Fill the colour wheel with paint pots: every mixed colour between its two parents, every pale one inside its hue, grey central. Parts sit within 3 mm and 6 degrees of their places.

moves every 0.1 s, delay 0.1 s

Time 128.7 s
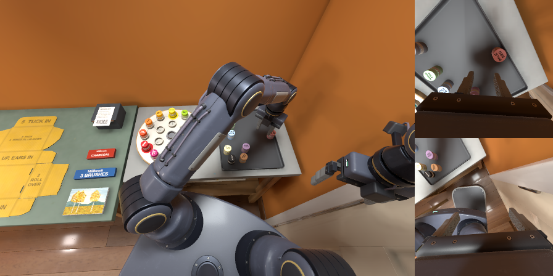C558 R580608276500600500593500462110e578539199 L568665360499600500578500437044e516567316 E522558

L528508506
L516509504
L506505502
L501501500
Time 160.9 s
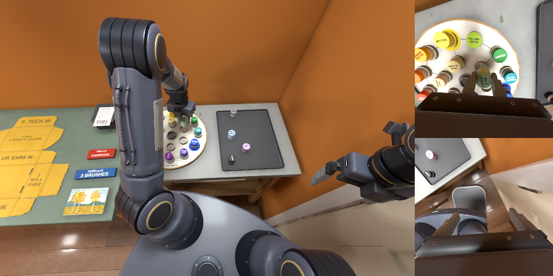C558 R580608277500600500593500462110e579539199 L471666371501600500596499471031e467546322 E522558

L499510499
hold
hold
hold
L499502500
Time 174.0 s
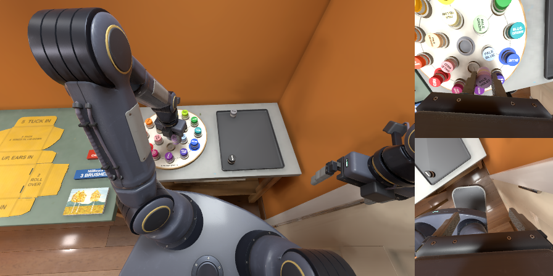C558 R580608277500600500593500462110e579539199 L461663345501600500595499469031e457537308 E522558

L492519500
L499511500
L500503499
hold
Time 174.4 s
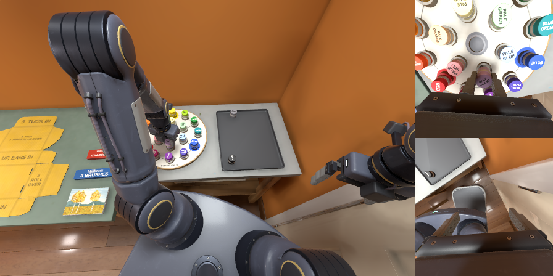C558 R580608277500600500593500462110e579539199 L457669345500600500595500470031e457540313 E522558

hold
hold
hold
L500499500
hold
L500499500
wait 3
L500502499
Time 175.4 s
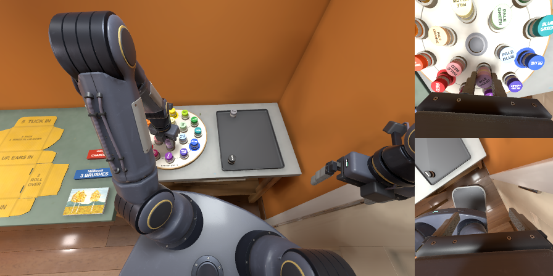C558 R580608277500600500593500462110e579539199 L457669346500600500595500470031e457540313 E522558

L500505499
L499510499
L499513499500500500513
L500508499
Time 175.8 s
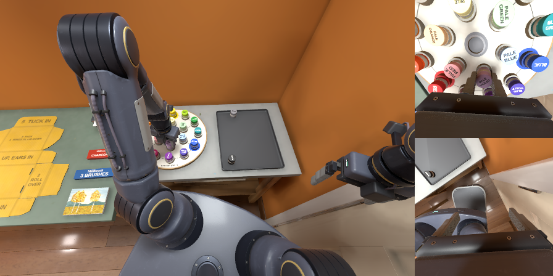C558 R580608277500600500593500462110e579539199 L457674346500600500595500470031e458542317 E522558

L500502499
hold
hold
hold
L500485499
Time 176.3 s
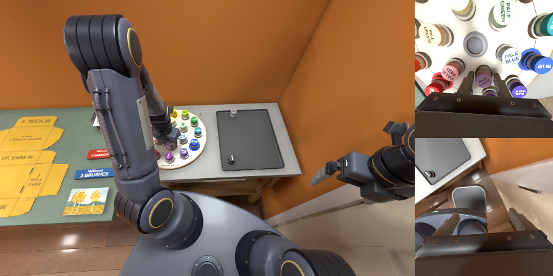C558 R580608277500600500593500462110e579539199 L457674345500600500595500470044e458542318 E522558

L503472501
L516473510
L531482520500501500500
L540492525500502501500
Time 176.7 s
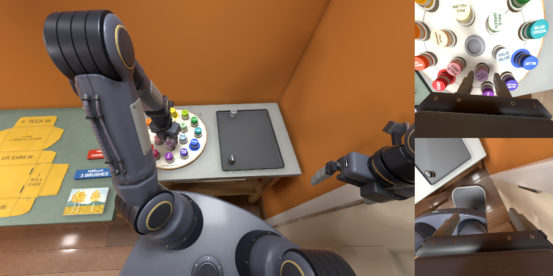C558 R580608277500600500593500462110e579539199 L462665349500600500595500469044e461538311 E522558

L543497527500503500500
L544499528500503500500e531511514
L545499528500503500500e532512514
L544500527e529514513
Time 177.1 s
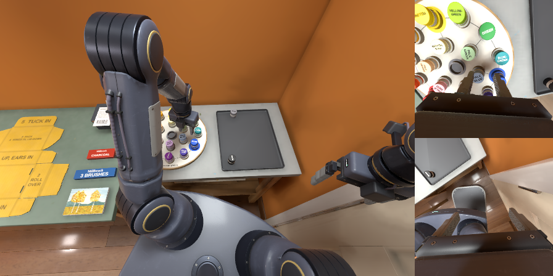C558 R580608277500600500593500462110e579539199 L481663361499600500594501466044e474542316 E522558

L544500528500503499500e526516513
L543499528501504499500
L543499527501503499500
L543499527500502500500
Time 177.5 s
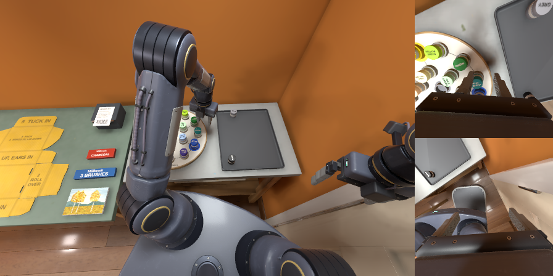C559 R580607276500600500593500462110e578539199 L501663373500600500592500461044e485550321 E522558

L543500527500503500500
L543501528501503499500
L542502527501503499500
L538503525
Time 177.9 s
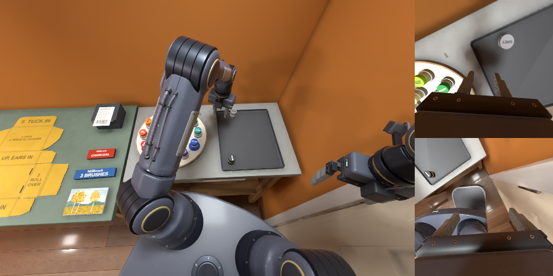C559 R580607276500600500593500462110e578539199 L520664386500600500591500458044e496561328 E522558

L532505521500501500500
L523508515500501500500
L513509509
L506505504
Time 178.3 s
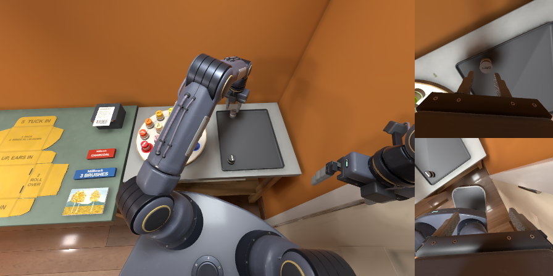C559 R580608276500600500593500462110e578539198 L532667394499600499590500456044e502572332 E522558

hold
hold
hold
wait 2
L498499499
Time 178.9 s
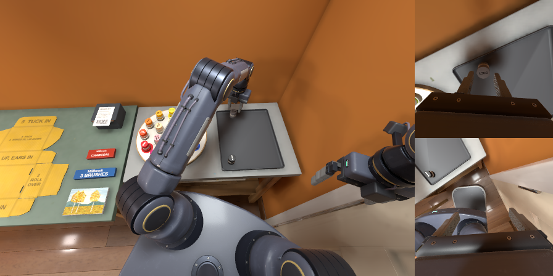C559 R580608276500600500593500462110e578539199 L534668394500600500590500456044e502573333 E522558

hold
hold
hold
L499506500
L499513500
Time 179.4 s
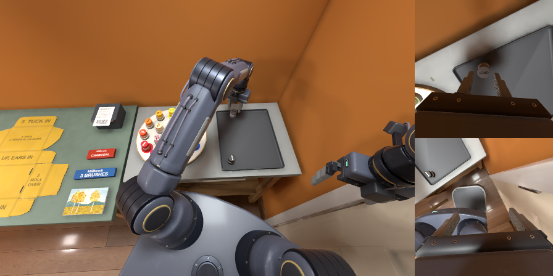C559 R580607276500600500593500462110e578539199 L533668394500600500590500456044e502573333 E522558

L499519499
L499521499500500500479
L499515499
L499507499
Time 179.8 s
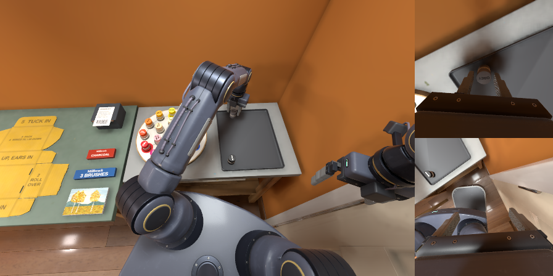C559 R580607276500600500593500462110e578539199 L533676394499600500590500456042e503577335 E522558

hold
hold
L499501500500500500490
L499501500500500500490
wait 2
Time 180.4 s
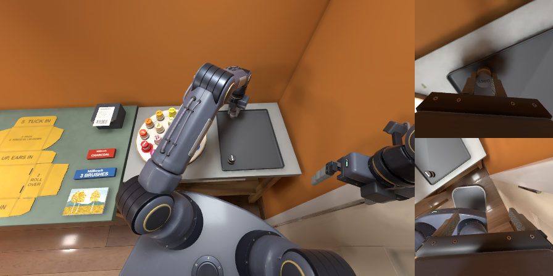C558 R580608276500600500593500462110e578539199 L533677395500600500590500456031e503578335 E522558

L499488499
L498474499
L493462496
L484459492500499500500
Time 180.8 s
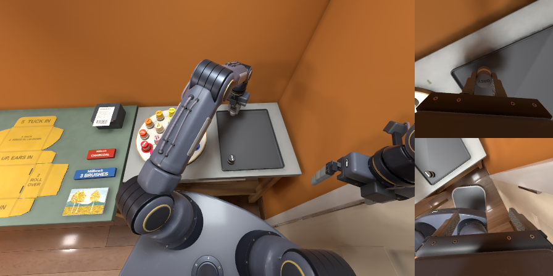C559 R580607276500600500593500462110e578539198 L532668394500600500590500456031e501571332 E522558

L469467486500497500500e483464485
L457482481500497500500e479466485
L449492479500496500500e474469486
L448498478500496500500e473475488
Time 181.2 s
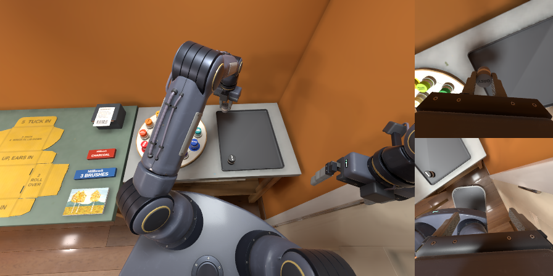C558 R580608276500600500593500462110e578539199 L515659387500600500592500460031e491556326 E522558

L449499478500496500500e473478489
L449499478499496500500e474481490
L449499478499495500500e473483490
L450500479500495500500
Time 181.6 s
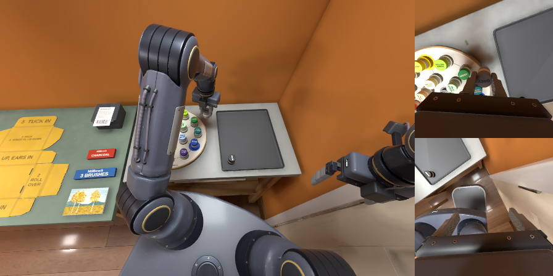C558 R580608276500600500593500462110e578539199 L493659378500600500594500466031e479547321 E522558

L449500478500496501500
L449500478500496501500
L450501478500496500500
L450504478500496500500
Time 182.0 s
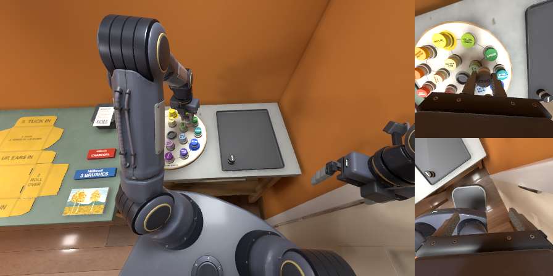C558 R580608276500600500593500462110e579539199 L471659368500600500596500472031e467542316 E522558

L457511481
L465518485500498501500
L480520491
L493519496
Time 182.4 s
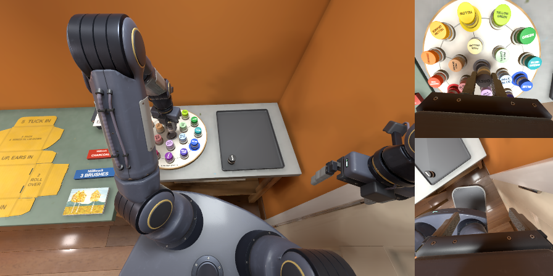C558 R580608277500600500593500462110e579539199 L456666362500600500597500475031e460543318 E522558

L499511499500500500500
hold
hold
hold
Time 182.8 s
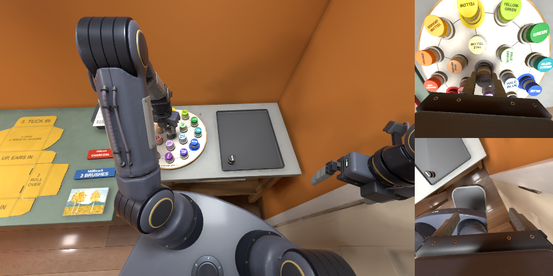C558 R580608277500600500593500462110e579539199 L456669362500600500597500475031e460544320 E522558

hold
hold
L501499499
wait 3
L499502499
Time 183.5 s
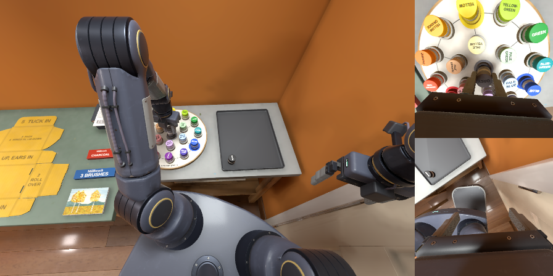C558 R580608277500600500593500462110e579539199 L456669362500600500597500475031e460544320 E522558

L499506499
L500510499
L500512499
L500508499
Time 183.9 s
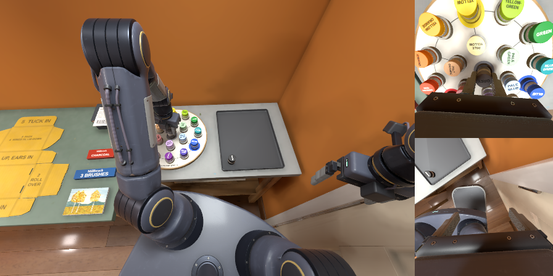C558 R580608277500600500593500462110e579539199 L456673362500600500597500475031e461546323 E522558

hold
hold
L500500499500500500513
hold
hold
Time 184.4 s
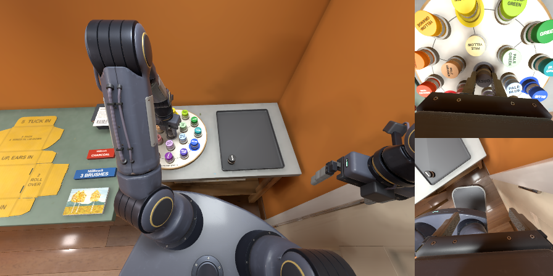C558 R580608277500600500593500462110e579539199 L456674362500600500597500475032e461547324 E522558

hold
hold
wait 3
L499483499
L499466499
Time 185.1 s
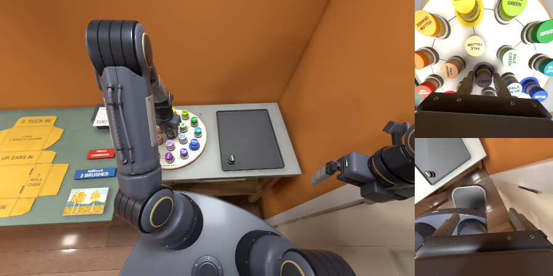C559 R580608276500600500593500462110e579539199 L456673362500600500597500475044e460545322 E522558

L500453497
L500449495500500500540
L501450490500500500540
L501457486500500500540
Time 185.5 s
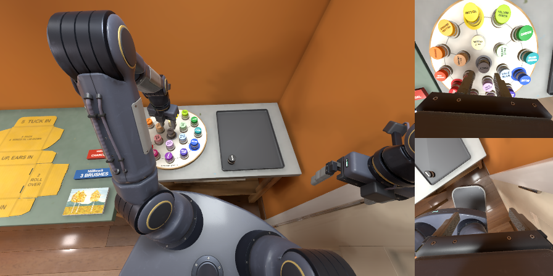C558 R580608276500600500593500462110e579539199 L456653360500600500597500475044e455536305 E522558

L500470484500500500540
L500482485499500500540
L500491491499500500540
L500497497500500500534
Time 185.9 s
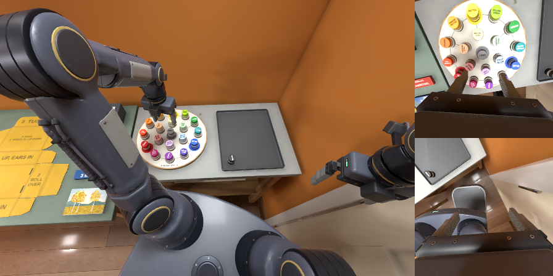C558 R580608277500600500593500462110e579539199 L457641355500600500597500475084e448533295 E522558

hold
hold
hold
hold
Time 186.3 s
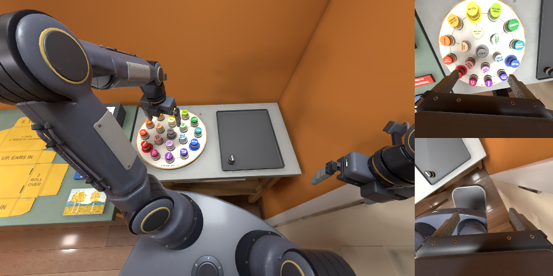C558 R580608277500600500593500462110e579539199 L457641354500600500597500475110e448533294 E522558

hold
hold
hold
hold
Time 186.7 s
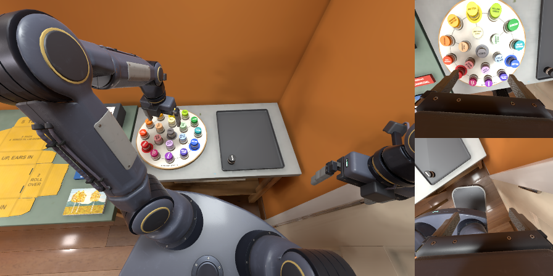C558 R580608277500600500593500462110e579539199 L457641354500600500597500475110e448533294 E522558

hold
hold
hold
hold
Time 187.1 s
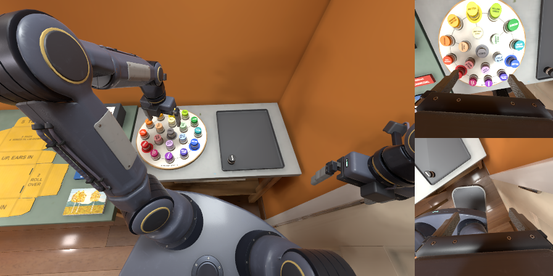C558 R580608277500600500593500462110e579539199 L457641354500600500597500475110e448533294 E522558

done
